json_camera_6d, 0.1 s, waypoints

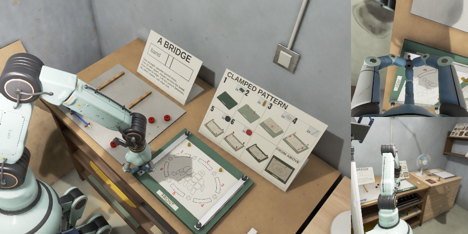R -129 191 1239, 0 62 78, 85 -41 33, 15, tips 0 -16 132, 13 7 132, -13 7 131. Base. Camera 1147, 1 -63 -78
{"arm": {"position": [-0.129, 0.191, 1.239], "rotation": [-0.531, -0.665, 0.525, 0.848, -0.413, 0.332], "gripper": 0.015, "thumb": [0.000, -0.016, 0.132], "index": [0.013, 0.007, 0.132], "middle": [-0.013, 0.007, 0.131]}, "base": [0.000, 0.000, 0.000]}

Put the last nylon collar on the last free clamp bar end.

{"arm": {"position": [-0.129, 0.193, 1.245], "rotation": [-0.523, -0.668, 0.530, 0.853, -0.405, 0.331], "gripper": 0.001, "thumb": [0.000, -0.014, 0.130], "index": [0.008, 0.003, 0.128], "middle": [-0.007, 0.004, 0.128]}, "base": [0.000, 0.000, 0.000]}
